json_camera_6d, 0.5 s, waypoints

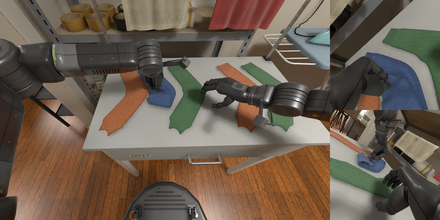R 171 -41 502, -35 27 90, -68 -73 -4, 47, tips 15 16 125, 21 78 125, 4 78 125, -12 78 122, -28 80 110. L -29 -96 562, 0 64 77, 0 77 -64, 0, tips 15 -38 125, 22 -52 126, 4 -49 126, -13 -47 122, -28 -49 109. Base. Head 0 46. Camera 1252, 0 -57 -82
{"right": {"position": [0.171, -0.041, 0.502], "rotation": [-0.647, 0.625, -0.436, -0.679, -0.733, -0.043], "gripper": 0.047, "thumb": [0.015, 0.016, 0.125], "index": [0.021, 0.078, 0.125], "middle": [0.004, 0.078, 0.125], "ring": [-0.012, 0.078, 0.122], "little": [-0.028, 0.080, 0.110]}, "left": {"position": [-0.029, -0.096, 0.562], "rotation": [1.000, 0.003, 0.003, 0.000, 0.769, -0.639], "gripper": 0.000, "thumb": [0.015, -0.038, 0.125], "index": [0.022, -0.052, 0.126], "middle": [0.004, -0.049, 0.126], "ring": [-0.013, -0.047, 0.122], "little": [-0.028, -0.049, 0.109]}, "base": [0.000, 0.000, 0.000], "head": [-0.001, 0.797]}

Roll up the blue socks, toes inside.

{"right": {"position": [0.171, -0.041, 0.502], "rotation": [-0.647, 0.626, -0.436, -0.679, -0.733, -0.043], "gripper": 0.047, "thumb": [0.015, 0.015, 0.124], "index": [0.021, 0.079, 0.125], "middle": [0.004, 0.078, 0.125], "ring": [-0.012, 0.078, 0.121], "little": [-0.028, 0.080, 0.110]}, "left": {"position": [-0.029, -0.098, 0.552], "rotation": [1.000, 0.021, -0.008, -0.021, 0.719, -0.695], "gripper": 0.000, "thumb": [0.020, -0.075, 0.105], "index": [0.019, -0.029, 0.115], "middle": [0.005, -0.038, 0.120], "ring": [-0.013, -0.048, 0.122], "little": [-0.028, -0.049, 0.109]}, "base": [0.000, 0.000, 0.000], "head": [-0.001, 0.797]}
